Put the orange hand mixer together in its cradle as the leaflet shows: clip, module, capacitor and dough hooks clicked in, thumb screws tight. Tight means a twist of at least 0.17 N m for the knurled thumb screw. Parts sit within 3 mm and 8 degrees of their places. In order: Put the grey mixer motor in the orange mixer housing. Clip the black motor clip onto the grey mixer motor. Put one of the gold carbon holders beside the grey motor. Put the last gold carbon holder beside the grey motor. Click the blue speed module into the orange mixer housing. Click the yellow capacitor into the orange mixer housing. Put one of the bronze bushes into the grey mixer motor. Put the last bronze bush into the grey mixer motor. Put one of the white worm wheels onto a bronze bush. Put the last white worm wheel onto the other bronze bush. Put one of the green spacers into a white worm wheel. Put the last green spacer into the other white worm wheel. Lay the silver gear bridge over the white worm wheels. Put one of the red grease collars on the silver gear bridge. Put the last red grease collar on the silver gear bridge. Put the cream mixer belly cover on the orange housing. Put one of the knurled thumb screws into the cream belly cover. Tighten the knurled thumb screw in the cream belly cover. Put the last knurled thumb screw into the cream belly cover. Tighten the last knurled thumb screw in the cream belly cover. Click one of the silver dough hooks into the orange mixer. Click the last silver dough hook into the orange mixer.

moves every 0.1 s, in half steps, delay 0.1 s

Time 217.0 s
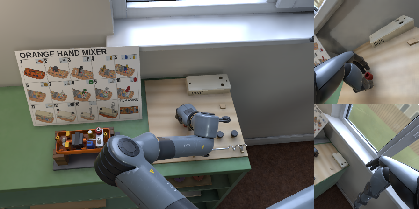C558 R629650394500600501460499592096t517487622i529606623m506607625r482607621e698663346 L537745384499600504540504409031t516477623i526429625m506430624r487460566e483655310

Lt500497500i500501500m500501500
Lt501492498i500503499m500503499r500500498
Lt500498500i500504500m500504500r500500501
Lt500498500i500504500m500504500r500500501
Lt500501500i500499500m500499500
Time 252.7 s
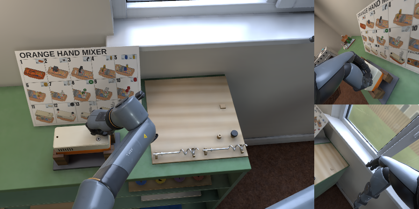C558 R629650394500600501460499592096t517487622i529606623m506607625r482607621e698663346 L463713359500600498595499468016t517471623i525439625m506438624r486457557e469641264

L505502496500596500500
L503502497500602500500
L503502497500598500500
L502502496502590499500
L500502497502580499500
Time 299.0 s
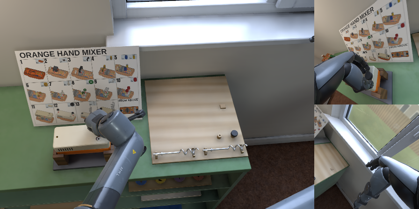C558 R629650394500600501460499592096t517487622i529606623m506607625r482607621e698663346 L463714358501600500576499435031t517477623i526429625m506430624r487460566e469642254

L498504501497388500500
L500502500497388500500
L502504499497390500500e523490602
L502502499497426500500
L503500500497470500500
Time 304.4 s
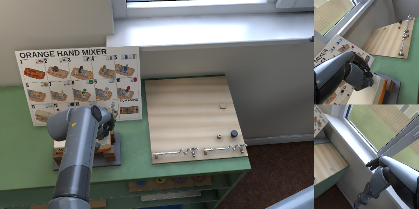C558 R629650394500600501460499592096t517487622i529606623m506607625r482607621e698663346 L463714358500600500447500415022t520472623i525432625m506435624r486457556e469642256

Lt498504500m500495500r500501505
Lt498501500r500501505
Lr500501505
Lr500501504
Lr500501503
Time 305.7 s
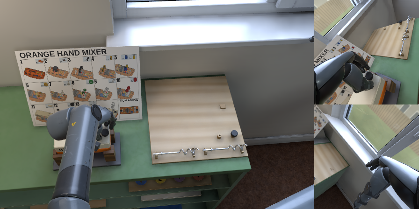C558 R629650394500600501460499592096t517487622i529606623m506607625r482607621e698663346 L463712358500600500447500415035t517479624i526427625m506427624r487460566e469642256

L570496507500492500500
L590510511500490500500
L603516514502490499500e503492497
L605518514502488499500e504488507
L607516512502488499500
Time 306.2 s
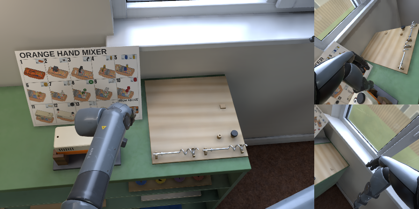C558 R629650394500600501460499592096t517487622i529606623m506607625r482607621e698663346 L482712361500600501453501412035t517479624i526427625m506427624r487460566e470641254

L604516512502488499500
L604518512502488499500
L607518512502488499500
L607518512502490499500
L605516514502490499500
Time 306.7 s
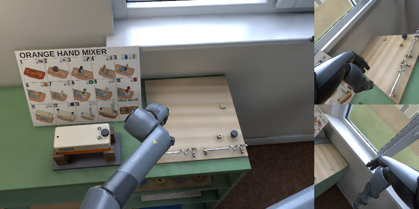C558 R629650394500600501460499592096t517487622i529606623m506607625r482607621e698663346 L510716364500600501463501407035t517479624i526427625m506427624r487460566e470639261

L604516512502488499500e504504571
L604516512502488499500e509508580
L604516512502488499500e513514587
L605518514503488497500e518520593
L604516515503488497500e531518598
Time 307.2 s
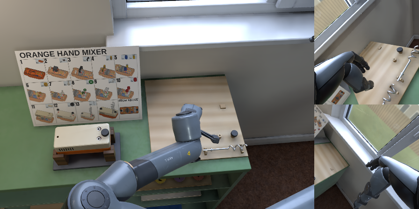C558 R629650394500600501460499592096t517487622i529606623m506607625r482607621e698663346 L539721367500600502473502404035t517479624i526427625m506427624r487460566e472640282

L603516514502488499500e543518601
L603516511503488500500e552518598
L594516510503490500500e555518587
L584514511502492499500e555518574
L573514510502492499500e556516563
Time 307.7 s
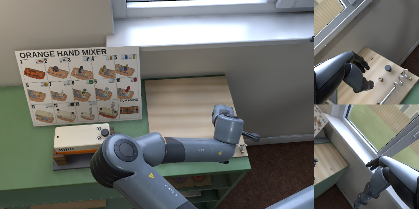C558 R629650394500600501460499592096t517487622i529606623m506607625r482607621e698663346 L566725371500600503483503401035t517479624i526427625m506427624r487460566e484645308

L562518507500492500500
L546520504
L530520503502498499500
L511514501
hold
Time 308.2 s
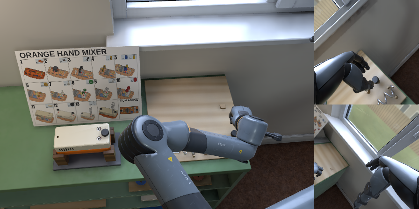C558 R629650394500600501460499592096t517487622i529606623m506607625r482607621e698663346 L581730373500600504489504401035t517479624i526427625m506427624r487460566e496650321

hold
hold
hold
hold
hold
L500516500498500501500
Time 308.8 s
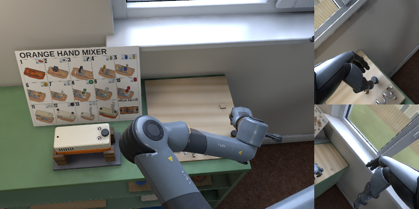C558 R629650394500600501460499592096t517487622i529606623m506607625r482607621e698663346 L581731372501600504489504401035t517479624i526427625m506427624r487460566e496650321

L499532498
L499536498
L499532498
L499530498e502514506
L500526500
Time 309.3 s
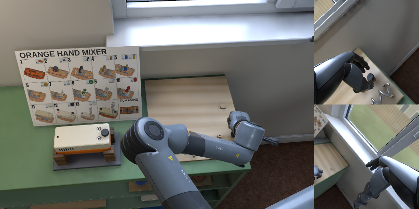C558 R629650394500600501460499592096t517487622i529606623m506607625r482607621e698663346 L581739372500600503489503401035t517479624i526427625m506427624r487460566e496655322

L500514500
L500506500
hold
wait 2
Lt500494500i499506500m500505500
Lt500489500i499512500m500510500
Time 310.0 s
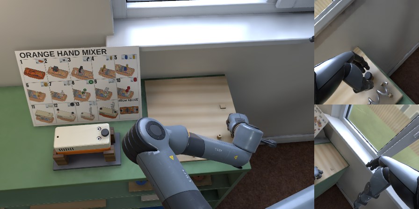C558 R629650394500600501460499592096t517487622i529606623m506607625r482607621e698663346 L581741372500600503489503401035t517479624i526428625m506427624r487460566e497657323

Lt500495500i499506500m500505501
Lt500495499i500502499m500502500
Lt501489497i500504498m500503498r500500497
Lt501490497
L500490500t500494499m500503499r500500497
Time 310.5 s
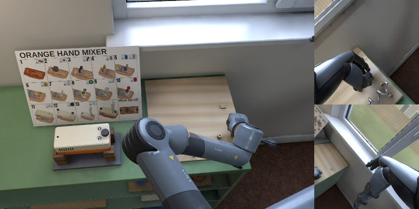C558 R629650394500600501460499592096t517487622i529606623m506607625r482607621e698663346 L581741372500600503489503401018t517469623i525435624m506434624r487460565e497657323

L500470500t500493498i500505499m500504499r500500497
L490456498500496500500t501491498i500506499m500505499r500500497
L475452496500490500500r500500497
L454456493500482500500t501489497i499506498m500505498r500500497e478464472
L431466491500476500500t501488497i499507498m500506498
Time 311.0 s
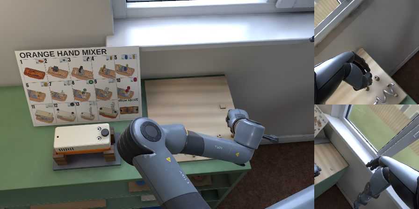C558 R629650394500600501460499592096t517487622i529606623m506607625r482607621e698663346 L578732372500600503494504400017t517469623i525436624m506435624r487460560e495652320

L414472490500470500500t501487497r500499498
L403474490498468501500t502485496i499508498m500507498
L399474488498468501500t502484495m500508497r500499499e453478437
L399472488498466501500i499510497m500509497r500499499e459474435
L400472487500466503500r500499499e463478434
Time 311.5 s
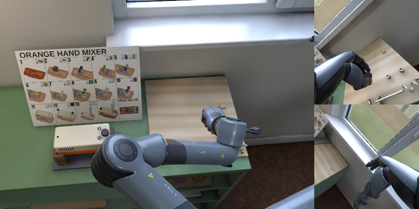C558 R629650394500600501460499591096t517487622i529606623m506607625r482607621e698663346 L553725369499600503522503402016t517469623i525436625m506435624r487459558e482646307

L400472487500466503500r500499499e465484433
L397474489498466501500e469486431
L397472489500466500500e473488430
L399472488500466500500e480486432
L399472488500466503500
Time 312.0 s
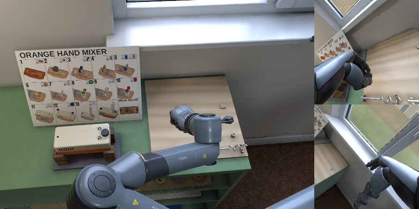C558 R629650394500600501460499592096t517487622i529606623m506607625r482607621e698663346 L526717366498600503551503414016t517469623i525437624m506435624r486457557e473642288

L400472489500466503500
L400472489498466501500
L399472488498466501500
L397472489498466501500
L397474489498468501500e497494457
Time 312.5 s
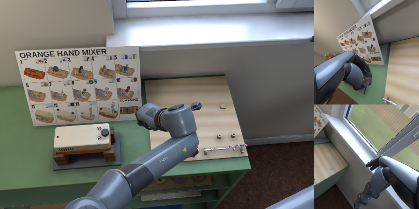C558 R629650394500600501460499592096t517487622i529606623m506607625r482607621e698663346 L498710363497600502575504434016t517469623i525437624m506435624r486457557e470641272

L399478488500468500500
L399478488501466502500
L396482488500466503500
L397484489498466501500
L397488489498466501500
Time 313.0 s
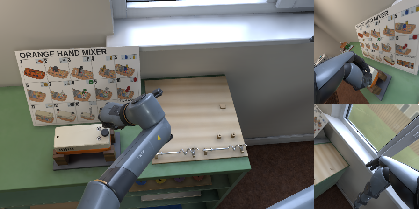C558 R629650394500600501460499592096t517487622i529606623m506607625r482607621e698663346 L470704360496600500592504461016t517469623i525437624m506435624r486457557e469641263

L396494488498466501500e500500500
L396500488500468503500e501498504
L397504489501468502500
L399510488500468500500
L407516488498470501500
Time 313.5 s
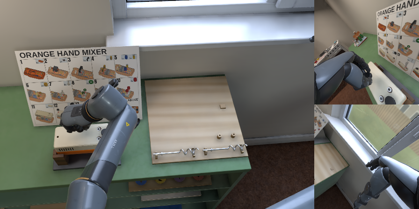C558 R629650394500600501460499592096t517487622i529606623m506607625r482607621e698663346 L442704357496600498600503491016t517469623i525437624m506435624r486457556e469641263

L421518492500474503500
L441518493500480503500
L461520495501488502500
L476516497t503484495
L490510498
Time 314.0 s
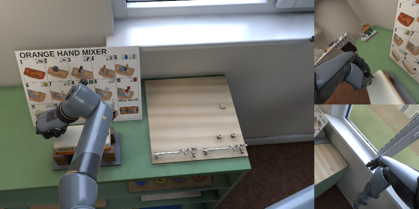C558 R629650394500600501460499592096t517487622i529606623m506607625r482607621e698663346 L426709355496600497600504509016t517469623i525437624m506435624r486457556e468644268

hold
hold
hold
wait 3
L501500502497500500500
L501500504492500499500
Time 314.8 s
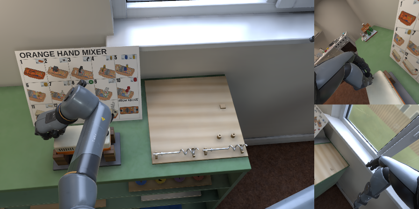C558 R629650394500600501460499592096t517487622i529606623m506607625r482607621e698663346 L425709355496600498600504509016t517469623i525437624m506436624r486457556e468645268

L500502506490500501500
L500504506489500502500
L500504503491500502500
L501504502
L500504500
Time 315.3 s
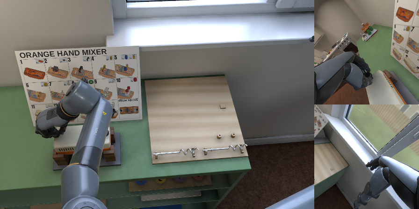C558 R629650394500600501460499592096t517487622i529606623m506607625r482607621e698663346 L425710356495599490599506508016t517469623i525437624m506436624r486457556e469645273

L500504500
hold
L500504500
hold
L500504500
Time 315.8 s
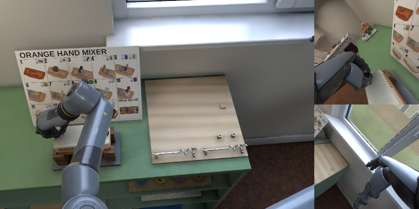C558 R629650394500600501460499592096t517487622i529606623m506607625r482607621e698663346 L425711356495599489599506508016t517469623i525437624m506436624r486457556e469645274

L499504498e503492503
L499506498e501494504
L502508499
L502510499
L500506500
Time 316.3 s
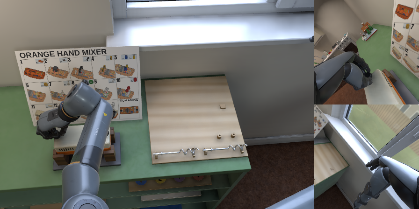C558 R629650394500600501460499592096t517487622i529606623m506607625r482607621e698663346 L425713355495599489599506508016t517469623i525437624m506436624r486457556e469645274

hold
hold
hold
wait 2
L500502497505500496500t501482494i499510497m500509496
L499502496516500491500t501481494i499511497m500510496
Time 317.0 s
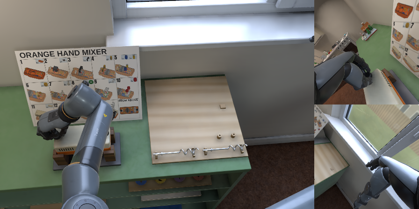C558 R629650394500600501460499592096t517487622i529606623m506607625r482607621e698663346 L425713356495599490599506508016t517468623i525437624m506436624r486457556e469645274

L499502493519524488500
L500502494510568494500
L502502496503598497500
L503502497500608500500
L502504499500604500500
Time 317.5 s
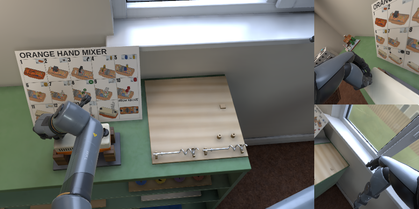C558 R629650394500600501460499592096t517487622i529606623m506607625r482607621e698663346 L425713355500600499591499458016t517468623i525437625m506436624r486457556e468646259

L502504499500592500500
L502502499502582499500
L499504498500576500500
L499504498500570500500
L499502498499564498500e497498527
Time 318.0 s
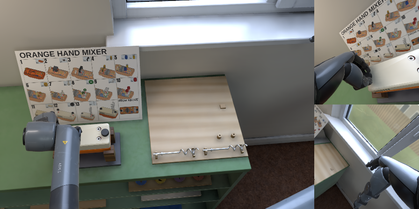C558 R629650394500600501460499591096t517487622i529606623m506607625r482607621e698663346 L425713355500600499534500406016t517469623i525437625m506436624r486457556e468646251

L500504500499564498500
L500502500500564500500
L500502500500568500500
L500502500499574498500
L498502501499578498500
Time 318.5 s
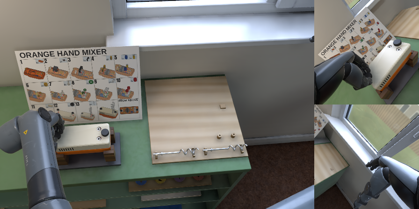C558 R629650394500600501460499592096t517487622i529606623m506607625r482607621e698663346 L425713354500600500474500403016t517469623i525438625m506436624r486457556e467648260

L500502503500578500500e501528595
L501502502500574500500
L500502503498568501500
L501502502497550500500
L501502502497526500500
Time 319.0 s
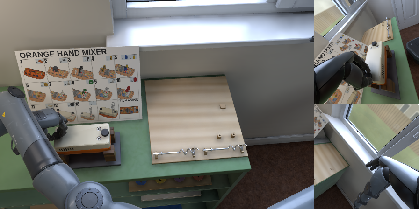C558 R629650394500600501460499591096t517487622i529606623m506607625r482607621e698663346 L424713354500600501420500440016t517469624i525438625m506437624r486457556e468656284

hold
hold
hold
Lt501488497i500505499m500504499
L500504500498496501500t500499500i500501500m500501500
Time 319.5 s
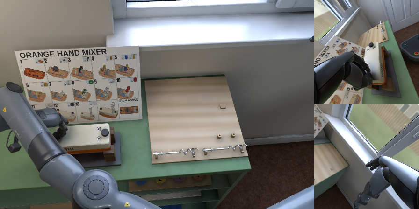C558 R629650394500600501460499592096t517487622i529606623m506607625r482607621e698663346 L425713354500600500416500445016t517470624i525438625m506437624r486457556e471658291

L500502500498474501500t500501500i500499500m500499500
L500502500500450500500t500501500i500498500m500498500
L500500500500432500500t500501500i500497500m500497500e482460398
L500500500500416500500t500501500i500497500m500497500
L502498499500406500500t501505499i501494500m500494500r500501503
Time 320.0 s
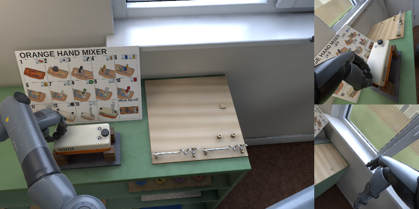C558 R629650394500600501460499592096t517487622i529606623m506607625r482607621e698663346 L425714355500600499443499418022t516473624i525435625m506434624r486457556e467653276

L503494497503406500500m500496500r500501505
L503494500503410500500r500501505
L501496502501418502500t500501500r500501506
L500496503501424502500r500501505e508488464
L501496504501426502500r500501504
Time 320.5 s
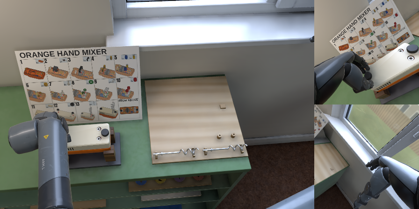C558 R629650394500600501460499592096t517487622i529606623m506607625r482607621e698663346 L425713354501600498521498402031t517478623i526430625m506430624r487459564e468646254

L501494504503426503500
L500496503503422503500
L498498501501412502500
L500502503500404500500e496492544
L500504503500400503500
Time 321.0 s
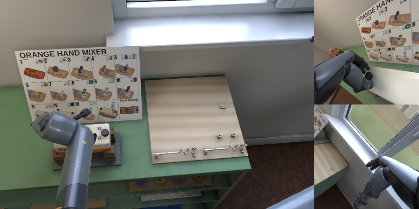C558 R629650394500600501460499592096t517487622i529606623m506607625r482607621e698663346 L425712355501600500582499443031t517477623i526430625m506430624r487460566e469645253

L498500504500396503500
L498502501498396501500e504494592
L498502501498398501500
L498502501498396501500
L498502501497396500500
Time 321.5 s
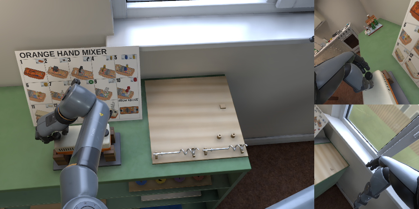C558 R629650394500600501460499592096t517487622i529606623m506607625r482607621e698663346 L425713355500600501594500533031t517477623i526430625m506430624r487460566e469644273

L500502500497396500500e526522605
L500502500499404498500
L503502500499440498500
L503500500500478500500
hold
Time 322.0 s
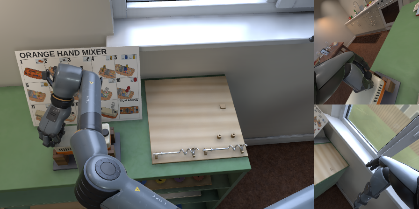C558 R629651394500600501460499592096t517487622i529606623m506607625r482607621e698663346 L425714355500600500546500589031t517477623i526430625m506430624r487460566e474650296

hold
hold
hold
Lt500497500i500504500m500502500
L499500498t500492500i499506500m500508500
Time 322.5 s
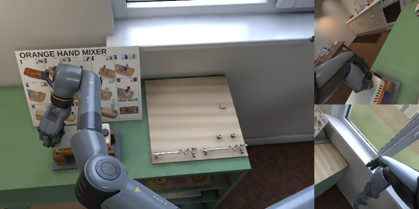C558 R629650394500600501460499592096t517487622i529606623m506607625r482607621e698663346 L425714355500600500546500589031t517477623i526430625m506430624r487460566e475650296

L497498497t500495500m500504500
Lt500496500i499506500m500505500
L499500498500506500500i500502499m500501499
L500500500500538500500t501490497i500505498m500504498r500500498
L500500500500574500500t501484495i499508497m500506497r500500497e480470438
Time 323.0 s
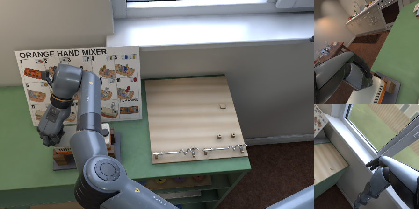C558 R629650394500600501460499592096t517487622i529606623m506607625r482607621e698663346 L424714355500600500550500586020t517472624i525436625m506436624r487460566e474649295

L502500499500592500500t501482494i499509497m500507497
L502500499500598500500t501482494i499509497m500508497r500500497
L502500499500602500500i499510497r500500497
L503500500500606500500
L503500500502608499500r500500497e493498402
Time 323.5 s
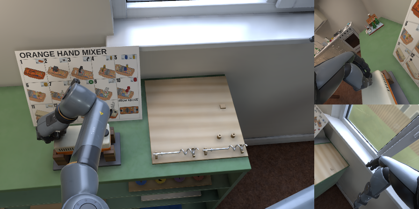C558 R629650394500600501460499592096t517487622i529606623m506607625r482607621e698663346 L425714355500600499599500516016t517470623i525437624m506437623r487460561e469644274

L503500500502606499500
L503500500502606499500
L502500499502602499500t502483495m500509497r500499498
L502500499502592499500
L502500499500582500500
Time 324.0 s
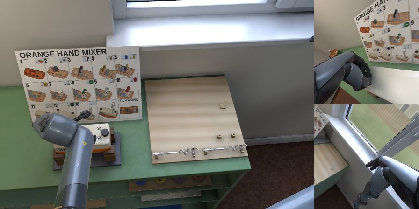C558 R628650394500600501460499591096t517487622i529606623m506607625r482607621e698663347 L425714355500600499569499428016t517469623i525437624m506437623r487459558e468645253

L502502499500574500500r500499499
L502502499502568499500
L502500499500562500500
L502500499499562498500
L500500500499562498500e494506542
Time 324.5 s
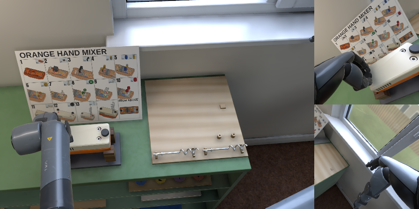C558 R629650394500600501460499592096t517487622i529606623m506607625r482607621e698663346 L425714355500600500512500401016t517470623i525437624m506437624r487458557e468646253

L503500500500566500500
L502500499500570500500
L500500500500576500500
L500500500500576500500
L500498500498572501500e508528597
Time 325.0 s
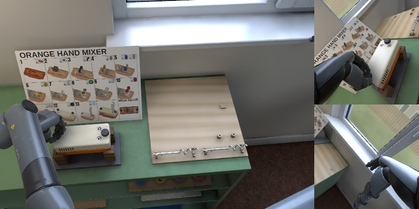C558 R629650394500600501460499592096t517487622i529606623m506607625r482607621e698663346 L424714355500600500450500414016t517470623i525437624m506437624r487458557e466650268

L500498500498566501500
L500498500498556501500
L502498499499532498500
L502500499497512500500
L502500499498502501500
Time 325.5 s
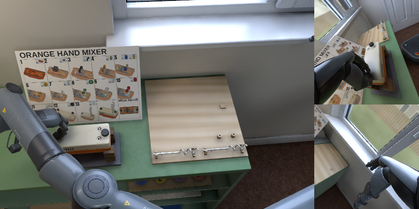C558 R629650394500600501460499592096t517487622i529606623m506607625r482607621e698663346 L424714355501600500416501445016t517470623i525438624m506438623r487458557e470658291

hold
hold
L502498499500500500500
hold
Lt503481494i499508498r500499499
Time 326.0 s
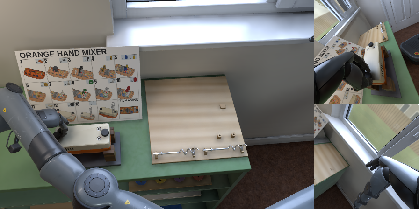C558 R628650394500600501460499592096t517487622i529606623m506607625r482607621e698663346 L425714355501600501416501446016t517471623i525438624m506438623r487458557e471658292

hold
Lt502484495i499507498m500507497
L500498500t501493498i500503499m500503499
L500498500497498503500t500501500i500500499m500499500r500501501
Lt500501500i500499500
Lt500501500i500498500m500498500
Lt500501500i500497500m500497500
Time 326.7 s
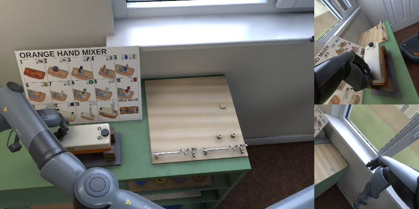C558 R629650394500600501460499592096t517487622i529606623m506607625r482607621e698663346 L425714355500600500416500446020t517473623i525437624m506437624r487458557e471658292

Lt500503500i500495500m500495500
Lt500504500i500495500m500495500r500501504
L499500498t500503500m500496501r500501505
Li500498500r500501505
L500500500500498500500r500501506
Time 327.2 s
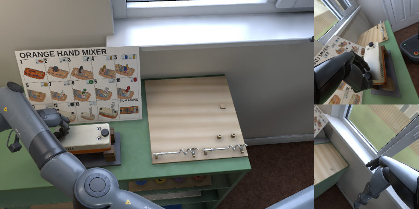C558 R629650394500600501460499592096t517487622i529606623m506607625r482607621e698663346 L424714354500600499416500445030t516477623i526431624m506430624r487459561e471658292

L498498501500480500500i500499500
L500498500500458500500
L502498499500442500500
L503496497503422500500e487454389
L502496499503406500500
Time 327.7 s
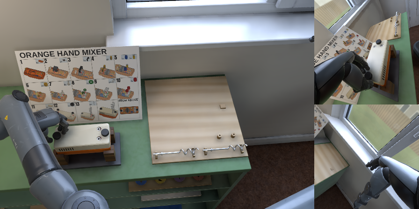C558 R629650394500600501460499592096t517487622i529606623m506607625r482607621e698663346 L424714355500600498439499421031t516477623i526430624m506430625r487460566e467654279

L504498499502404499500
L504496502501410502500
L503496503501418502500
L503496503503424500500r500500501
L503498503503426500500
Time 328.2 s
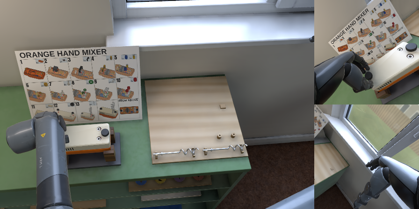C558 R629650394500600501460499592096t517487622i529606623m506607625r482607621e698663346 L425713354500600498517498401031t516477623i526430624m506430625r487460566e468645255

L504496505503426500500
L503496503501424502500
L503498503501416502500e499494514
L500502503501404502500
L498502504500398503500
